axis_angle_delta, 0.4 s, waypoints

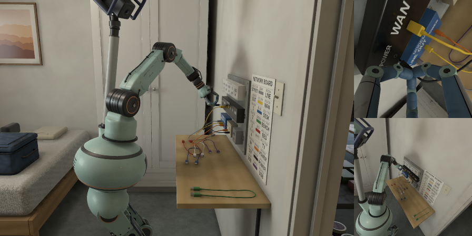R 602 341 1029, 58 -19 -79, -76 24 -61, 0, tips 0 -8 131, 8 1 134, -8 1 134. Base. Camera -144 -1226 1344, 29 93 -23, 96 -30 1

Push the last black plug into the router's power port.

position: 0.9 -0.4 0.1; rotation: 0.43 0.90 -0.01 2.1; gripper: 0.5; thumb: 0.0 1.0 -0.7; index: -2.2 -0.9 -1.9; middle: 2.2 -0.9 -1.9
base: 0.0 0.0 0.0
